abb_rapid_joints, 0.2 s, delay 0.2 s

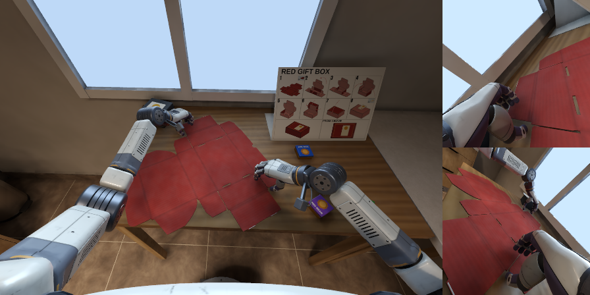R joints 4 42 -21 118 58 -53 -22, 453 -158 22, 14 17 -97, 60 77 22, 49, tips 14 15 124, 21 79 126, 4 80 125, -12 81 122, -27 82 109. L joints 41 13 -21 61 42 -51 -25, 737 160 22, 19 -11 -97, -85 48 -22, 50, tips 15 -15 124, 21 -79 126, 4 -80 125, -12 -80 122, -27 -82 109. Torso joints 740. Base. Head 0 50. Camera 125 0 608, 65 0 -76, 0 -100 0
T_ROB_R: MoveAbsJ [3.7,42.2,-21.5,117.6,57.7,-53.0,-21.9], vmax, fine, tool0;
T_ROB_R: g_MoveTo 49.4;
T_ROB_R: Set_thumb [14.2,15.2,123.9];
T_ROB_R: Set_index [21.0,79.3,125.6];
T_ROB_R: Set_middle [4.1,79.9,125.2];
T_ROB_R: Set_ring [-12.4,80.8,121.7];
T_ROB_R: Set_little [-27.1,82.2,109.0];
T_ROB_L: MoveAbsJ [41.5,13.4,-20.6,60.7,42.3,-50.8,-24.6], vmax, fine, tool0;
T_ROB_L: g_MoveTo 50.1;
T_ROB_L: Set_thumb [14.6,-14.7,124.1];
T_ROB_L: Set_index [21.0,-79.3,125.6];
T_ROB_L: Set_middle [4.1,-80.2,125.3];
T_ROB_L: Set_ring [-12.4,-80.3,121.6];
T_ROB_L: Set_little [-27.4,-82.2,109.0];
Set_torso [740.1];
Set_base [0.0,0.0,0.0];
Set_head [0.0,49.9];

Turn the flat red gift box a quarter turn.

T_ROB_R: MoveAbsJ [2.9,41.4,-22.1,119.2,55.7,-53.1,-20.4], vmax, fine, tool0;
T_ROB_R: g_MoveTo 52.3;
T_ROB_R: Set_thumb [16.3,12.2,125.0];
T_ROB_R: Set_index [20.9,79.5,125.6];
T_ROB_R: Set_middle [4.1,80.3,125.4];
T_ROB_R: Set_ring [-12.4,79.9,121.7];
T_ROB_L: MoveAbsJ [41.1,12.5,-21.1,61.6,40.6,-50.8,-22.8], vmax, fine, tool0;
T_ROB_L: g_MoveTo 51.7;
T_ROB_L: Set_thumb [15.1,-12.9,125.1];
T_ROB_L: Set_index [20.9,-79.5,125.6];
T_ROB_L: Set_ring [-12.4,-80.1,121.6];
Set_base [-0.1,0.0,0.0];
